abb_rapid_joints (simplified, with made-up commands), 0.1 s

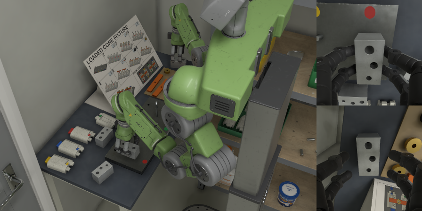R joints 44 25 25 54 132 132 -18, 462 -562 61, 0 1 -100, -28 96 1, 61, tips 18 -39 146, 18 38 147, -18 38 147, -18 -38 147. L joints -22 -43 81 68 49 -133 -19, 380 80 68, 0 1 -100, -1 100 1, 33, tips 18 24 146, 18 -25 146, -18 -25 146, -18 25 146. Torso joints 787. Base. Camera -235 961 1355, 34 -63 -70, -89 -46 -2
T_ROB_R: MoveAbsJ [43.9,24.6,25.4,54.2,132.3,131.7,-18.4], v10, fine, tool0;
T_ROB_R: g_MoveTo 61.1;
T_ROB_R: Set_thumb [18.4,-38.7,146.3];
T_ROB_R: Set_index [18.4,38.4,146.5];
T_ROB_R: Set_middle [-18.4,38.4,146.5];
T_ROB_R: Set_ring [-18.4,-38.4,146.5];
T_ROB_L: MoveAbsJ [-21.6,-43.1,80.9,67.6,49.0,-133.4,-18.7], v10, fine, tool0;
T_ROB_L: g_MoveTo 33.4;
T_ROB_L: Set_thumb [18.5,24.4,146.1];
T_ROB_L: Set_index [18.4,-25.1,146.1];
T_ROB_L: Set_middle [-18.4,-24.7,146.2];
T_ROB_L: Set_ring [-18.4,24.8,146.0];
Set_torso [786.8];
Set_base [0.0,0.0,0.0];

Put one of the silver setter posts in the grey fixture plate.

T_ROB_R: g_MoveTo 61.7;
T_ROB_R: Set_thumb [18.4,-38.8,146.3];
T_ROB_R: Set_index [18.4,38.9,146.6];
T_ROB_R: Set_middle [-18.4,38.9,146.6];
T_ROB_R: Set_ring [-18.4,-38.9,146.6];
T_ROB_L: MoveAbsJ [-21.6,-43.0,80.0,67.9,48.4,-132.5,-19.2], v40, fine, tool0;
T_ROB_L: g_MoveTo 18.6;
T_ROB_L: Set_thumb [18.4,-0.8,135.6];
T_ROB_L: Set_index [18.4,9.2,130.7];
T_ROB_L: Set_middle [-18.4,9.5,130.9];
T_ROB_L: Set_ring [-18.4,-10.2,129.9];
Set_base [0.1,0.2,0.0];
